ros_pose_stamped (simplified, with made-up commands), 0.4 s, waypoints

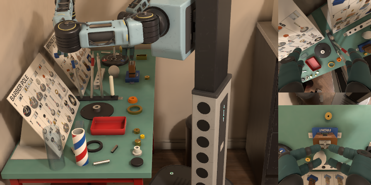R 388 -172 100, 0 0 -100, -42 91 0, 14, tips 19 -15 109, 19 15 109, -19 15 109, -19 -15 109. L 472 161 282, 0 0 -100, -10 -100 0, 112, tips 19 66 131, 19 -66 131, -19 -66 131, -19 66 131. Base. Camera -556 1457 906, 43 -77 -47, -89 -46 -5
right_pose: {position: {x: 0.3881, y: -0.1723, z: 0.1003}, orientation: {x: -0.213, y: 0.977, z: 0.000, w: 0.001}}
right_gripper: {position: 0.0142}
right_thumb: {thumb_x: 0.0186, thumb_y: -0.0150, thumb_z: 0.1093}
right_index: {index_x: 0.0186, index_y: 0.0154, index_z: 0.1093}
right_middle: {middle_x: -0.0186, middle_y: 0.0150, middle_z: 0.1089}
right_ring: {ring_x: -0.0186, ring_y: -0.0148, ring_z: 0.1091}
left_pose: {position: {x: 0.4723, y: 0.1613, z: 0.2820}, orientation: {x: 0.999, y: -0.049, z: 0.000, w: 0.000}}
left_gripper: {position: 0.1117}
left_thumb: {thumb_x: 0.0186, thumb_y: 0.0661, thumb_z: 0.1310}
left_index: {index_x: 0.0186, index_y: -0.0661, index_z: 0.1310}
left_middle: {middle_x: -0.0186, middle_y: -0.0661, middle_z: 0.1310}
left_ring: {ring_x: -0.0186, ring_y: 0.0659, ring_z: 0.1309}
base: {forward: 0.0000, left: 0.0000, turn_left: 0.000}

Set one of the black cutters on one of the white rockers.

right_pose: {position: {x: 0.3890, y: -0.1725, z: 0.1152}, orientation: {x: -0.213, y: 0.977, z: 0.000, w: 0.001}}
right_gripper: {position: 0.0141}
right_thumb: {thumb_x: 0.0186, thumb_y: -0.0157, thumb_z: 0.1095}
right_index: {index_x: 0.0186, index_y: 0.0155, index_z: 0.1093}
right_middle: {middle_x: -0.0186, middle_y: 0.0150, middle_z: 0.1088}
right_ring: {ring_x: -0.0186, ring_y: -0.0149, ring_z: 0.1090}
left_pose: {position: {x: 0.4723, y: 0.1613, z: 0.2818}, orientation: {x: 0.999, y: -0.049, z: -0.001, w: 0.000}}
left_index: {index_x: 0.0186, index_y: -0.0662, index_z: 0.1310}
left_ring: {ring_x: -0.0186, ring_y: 0.0658, ring_z: 0.1306}
